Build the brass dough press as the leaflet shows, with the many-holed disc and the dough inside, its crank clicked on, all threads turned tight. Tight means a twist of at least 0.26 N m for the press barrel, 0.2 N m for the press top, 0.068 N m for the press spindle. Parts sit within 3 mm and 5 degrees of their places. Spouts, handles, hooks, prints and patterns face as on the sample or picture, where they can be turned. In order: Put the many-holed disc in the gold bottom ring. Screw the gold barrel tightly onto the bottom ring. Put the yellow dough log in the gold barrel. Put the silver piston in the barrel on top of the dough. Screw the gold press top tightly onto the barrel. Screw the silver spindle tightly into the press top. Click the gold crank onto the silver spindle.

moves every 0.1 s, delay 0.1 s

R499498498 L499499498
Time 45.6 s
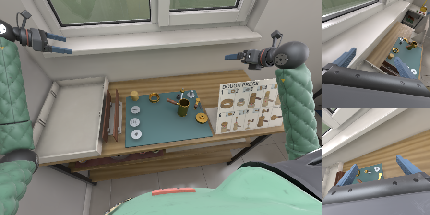C552 R588600395469558575594530516110e640654269 L392592416573551546552502415110e366640291

Re509493501
Re522482497
R500499499e532473494
Re534470495
Re533468495
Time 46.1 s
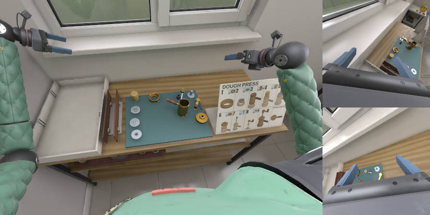C552 R588600395469559575594530516110e648648266 L392593416573551546552502415110e366640290

Re531467496 L499498499
Re530465497
R499498498e529465498
Re528464499
Re526464500
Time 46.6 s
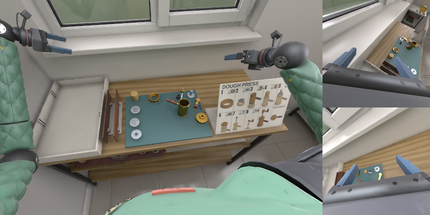C552 R588600395469559575594530516110e664631261 L392592416573551546552502415110e366640291

Re524463500
Re522463501
Re522461502
Re520462503
Re518462504
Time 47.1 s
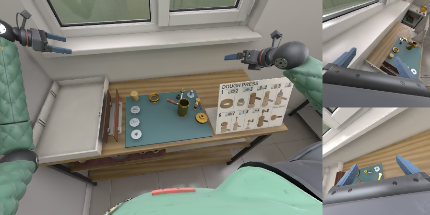C552 R588600395468559575594530516110e675613259 L392592416573551546552502415110e365640291

Re516463505
Re515464505
Re514464506
Re512465506
Re511466506
